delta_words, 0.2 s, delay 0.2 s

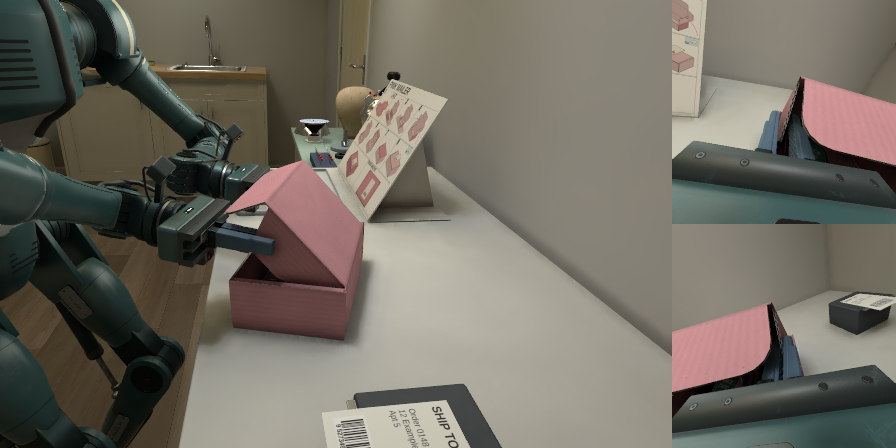R -81 253 530, 98 11 -19, -19 4 -98, 2. L -48 256 741, 99 10 -11, -11 -3 -99, 15. Base. Camera 1179, 1 39 92, 100 -3 0

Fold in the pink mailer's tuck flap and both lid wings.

R left 1 down 1 near 1 tipaway 0 close 2 L left 16 up 1 away 2 tipaway 0 B500500500
